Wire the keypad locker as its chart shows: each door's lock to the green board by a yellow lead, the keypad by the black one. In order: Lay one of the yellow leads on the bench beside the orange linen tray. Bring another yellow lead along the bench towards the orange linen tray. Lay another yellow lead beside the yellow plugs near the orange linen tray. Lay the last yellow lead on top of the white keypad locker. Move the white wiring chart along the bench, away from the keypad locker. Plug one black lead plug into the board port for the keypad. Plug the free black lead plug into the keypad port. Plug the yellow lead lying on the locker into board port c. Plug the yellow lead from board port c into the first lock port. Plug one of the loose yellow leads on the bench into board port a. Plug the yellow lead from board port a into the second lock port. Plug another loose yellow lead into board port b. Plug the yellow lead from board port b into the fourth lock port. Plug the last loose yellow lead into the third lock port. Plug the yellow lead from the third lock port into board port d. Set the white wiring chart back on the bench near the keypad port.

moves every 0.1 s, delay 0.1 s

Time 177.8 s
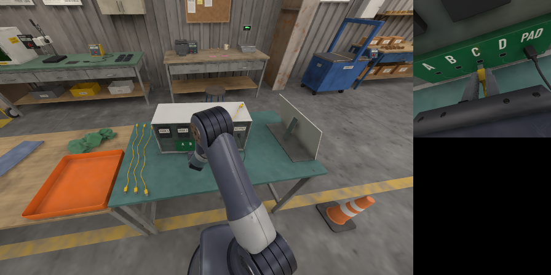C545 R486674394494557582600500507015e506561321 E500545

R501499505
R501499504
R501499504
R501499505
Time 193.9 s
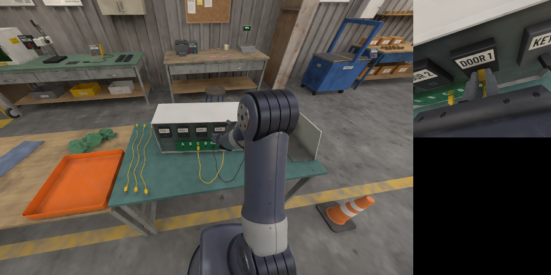C545 R519646403494557582600500507015e533543310 E500545

R501499499
R501499497
hold
R501499497
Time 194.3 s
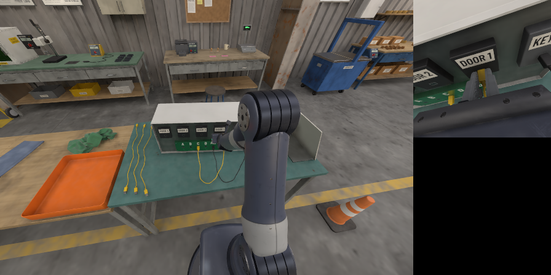C545 R519646402494557582600500507015e533542308 E500545

hold
hold
R501499499
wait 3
R501499498500500500512
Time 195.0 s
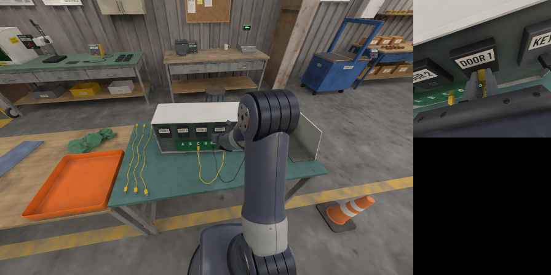C545 R519646403494557582600500507015e533542309 E500545

hold
hold
hold
hold
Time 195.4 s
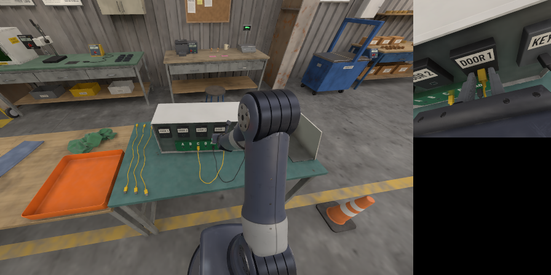C545 R519646402494557582600500507027e533542308 E500545

R501498496
R502496493
R502494489
R502491487
R501489484499500499500
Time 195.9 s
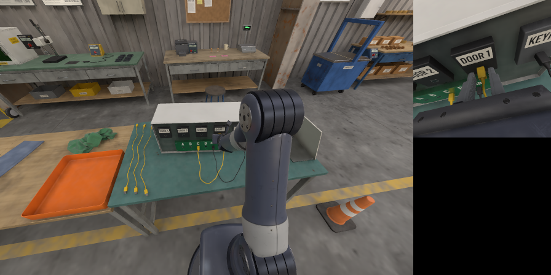C545 R520644400494557582600500507027e533541306 E500545

R501489481498500498503
R501491480496499498500
R502494481495497497505
R502497483493496496500
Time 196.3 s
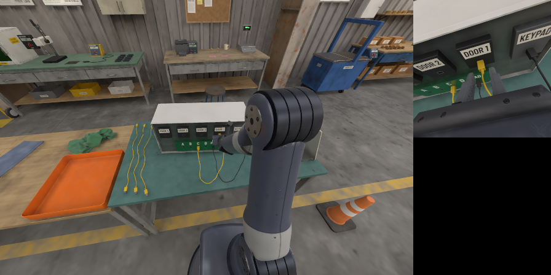C545 R520640392495559580600498508030e534536298 E500545

R500499484492495496504
R498501484492493497500
R498501484493492499503
R497500485494491500500
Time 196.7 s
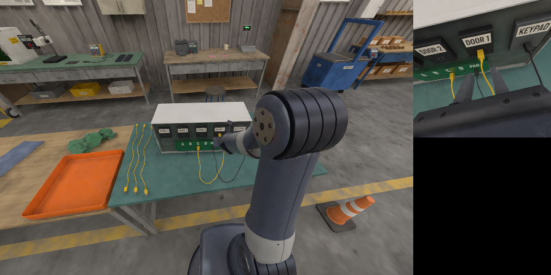C545 R520640385493568573598493516036e536534292 E500545

R496501484494490501503
R496500484495490502500
R496499485497490504504
R495498486500490505500
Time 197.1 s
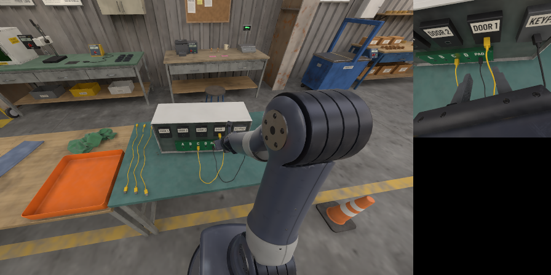C545 R519640379482574565595496530042e538532287 E500545

R495498486502490505503
R495497487504490505500
R495497487505491505503
R496496488507492505500
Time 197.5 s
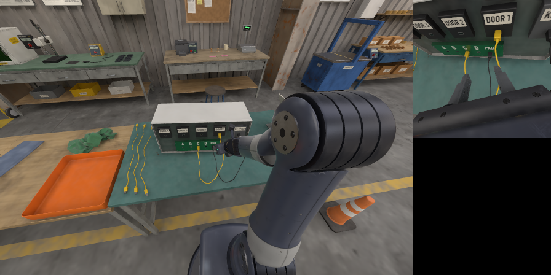C545 R517639373468571563590502544049e541531284 E500545

R497496489508493504500
R498496491508495503500
R500496494507497502503
R501497496505499501500
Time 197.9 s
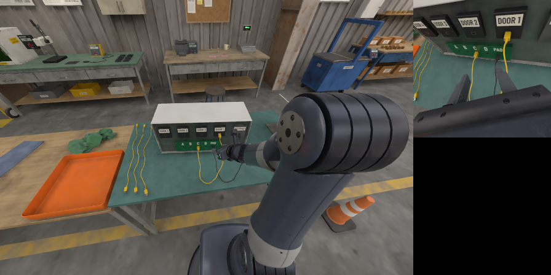C545 R515638368457562566585503553052e542531283 E500545

R501498497503499500500
R500499498502499500500
hold
hold
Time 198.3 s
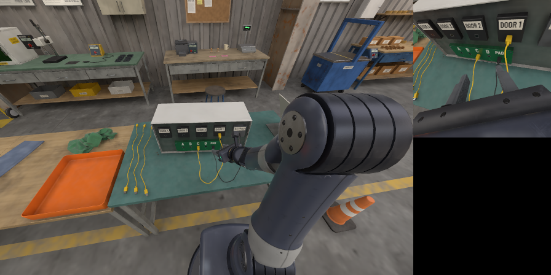C545 R515637367455557569584500554055e542531283 E500545

hold
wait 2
R500501501
hold
hold
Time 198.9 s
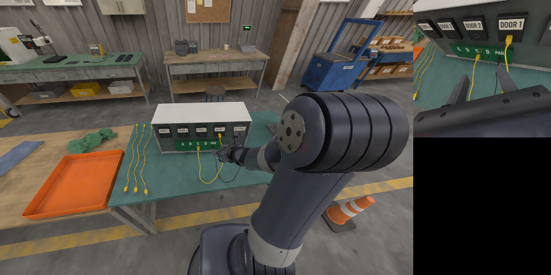C545 R515637367455557569584500554055e542531284 E500545

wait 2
B500504500
B498511499
B497519498
B495527497
